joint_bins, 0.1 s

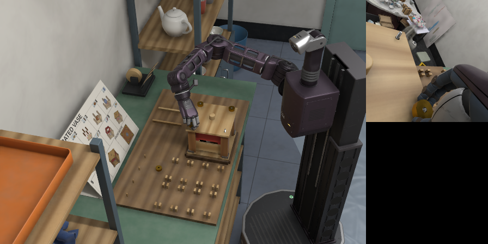R joints 107 43 -104 88 135 -70 -64, 486 -103 186, 0 -1 -100, -19 98 -1, 19, tips 13 24 104, 20 55 105, 6 55 105, -8 34 52, -18 33 47. Torso joints 615. Base. Camera 828 1266 1468, -16 -73 -67, -97 25 -4

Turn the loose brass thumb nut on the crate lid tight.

145 133 109 150 106 158 185 10 129 131 126 127 126 127 128 127 127 128 128 128 128 128 128 128 128 128 128
